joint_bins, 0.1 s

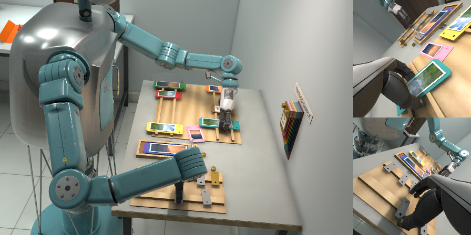R joints 29 55 -12 102 96 -94 -67, 414 -319 43, 0 2 -100, -1 100 2, 66, tips 15 6 124, 21 87 125, 4 87 125. L joints 63 16 -43 66 75 -83 -58, 563 79 16, 0 -1 -100, -1 100 -1, 55, tips 15 -12 125, 21 -82 125, 4 -83 125. Torso joints 271. Base. Camera 390 -1080 808, 0 83 -56, 100 5 7

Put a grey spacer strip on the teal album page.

128 128 128 128 128 128 128 174 128 128 128 128 128 128 128 128 128 129 128 128 129 128 127 129 109 128 128 128 128 128 128 128 128 128 128 128 128 128
